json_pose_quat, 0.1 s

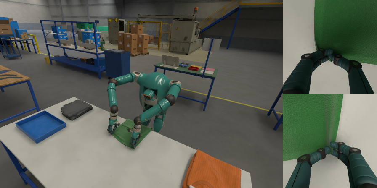R 589 -130 16, 16 0 -99, 98 -7 16, 0, tips 0 -6 141, 12 8 144, -12 8 145. L 606 126 16, 17 -2 -99, -98 6 -17, 0, tips 0 4 140, 12 0 141, -12 -10 144. Base. Camera 1298 557 909, -78 -44 -45, -51 86 5
{"right": {"position": [0.589, -0.130, 0.016], "rotation": [0.056, 0.729, 0.679, 0.057], "gripper": 0.000, "thumb": [0.000, -0.006, 0.141], "index": [0.012, 0.008, 0.144], "middle": [-0.012, 0.008, 0.145]}, "left": {"position": [0.606, 0.126, 0.016], "rotation": [0.054, -0.684, 0.725, -0.064], "gripper": 0.000, "thumb": [0.000, 0.004, 0.140], "index": [0.012, 0.000, 0.141], "middle": [-0.012, -0.010, 0.144]}, "base": [0.000, 0.000, 0.000]}

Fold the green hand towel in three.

{"right": {"position": [0.589, -0.130, 0.014], "rotation": [0.057, 0.729, 0.679, 0.058], "thumb": [0.000, 0.014, 0.130], "index": [0.012, -0.011, 0.135], "middle": [-0.012, -0.011, 0.135]}, "left": {"position": [0.606, 0.127, 0.014], "thumb": [0.000, -0.014, 0.129], "index": [0.012, 0.009, 0.136], "middle": [-0.012, 0.010, 0.135]}}
